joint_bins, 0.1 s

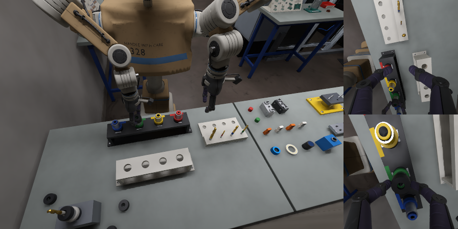R joints 129 -6 -134 101 -37 30 -153, 367 -78 154, 0 0 -100, 98 -21 0, 37, tips 0 -27 146, 0 27 146. L joints 135 16 -123 89 -74 43 -26, 418 210 291, 0 0 -100, 100 -3 0, 33, tips 0 25 146, 0 -25 147. Torso joints 547. Base. Camera 784 42 738, -59 6 -81, 7 100 2

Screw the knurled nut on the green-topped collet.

124 131 134 127 120 126 163 43 128 129 128 128 127 128 128 128 128 128 128 128 128 68 128 128 128 128 128 128 128 128 128 128
